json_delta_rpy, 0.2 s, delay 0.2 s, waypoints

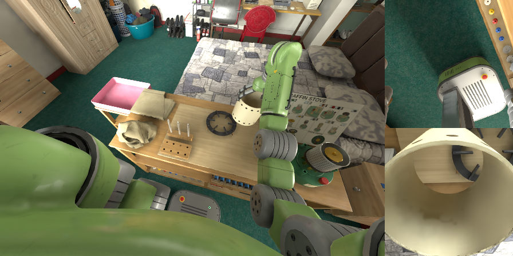R 648 -165 298, 18 1 -98, 0 100 1, 126, tips 20 -78 143, 18 78 144, -18 79 143, -18 -80 143. L 84 528 49, 0 0 -100, 87 -50 0, 126, tips 18 74 147, 18 -74 147, -18 -74 147, -18 74 147. Base. Camera 100 19 783, 51 14 -85, 26 -97 0

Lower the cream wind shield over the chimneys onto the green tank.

{"right": {"position": {"x": -30.7, "y": -116.6, "z": 36.8}, "rotation": {"roll": -0.4, "pitch": 0.2, "yaw": -4.5}, "grip": 0.98, "thumb": {"thumb_x": -2.1, "thumb_y": 36.0, "thumb_z": 7.1}, "index": {"index_x": 1.0, "index_y": -55.6, "index_z": 6.0}, "middle": {"middle_x": 1.0, "middle_y": -55.6, "middle_z": 7.0}, "ring": {"ring_x": 1.0, "ring_y": 62.4, "ring_z": 6.0}}, "left": {"position": {"x": 0.0, "y": -0.6, "z": 0.3}, "rotation": {"roll": 0.0, "pitch": -0.1, "yaw": -0.5}}, "base": {"forward": 0.0, "left": 0.2, "turn_left": 0.0}}
